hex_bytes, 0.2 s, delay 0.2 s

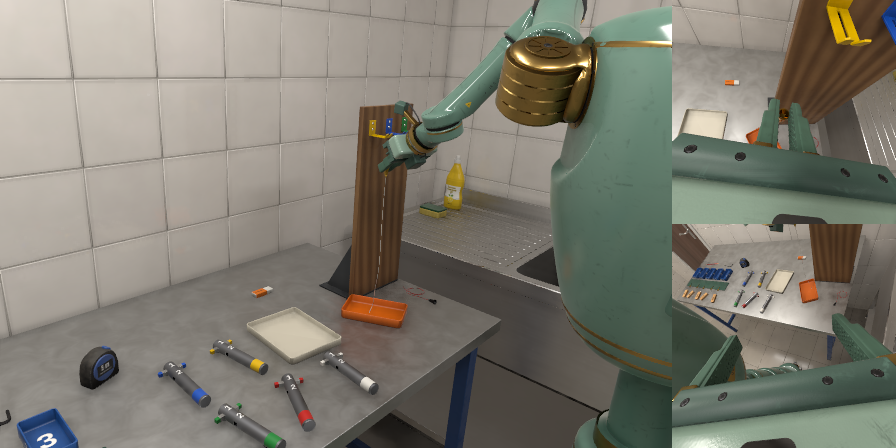R 619 120 1019, -81 56 14, 24 11 96, 110. L 133 257 1209, -45 60 66, 83 0 56, 13. Camera 1509, 1 32 95, 100 -4 0

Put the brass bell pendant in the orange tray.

75E81286E80080080000075A7FF87C800800800F15
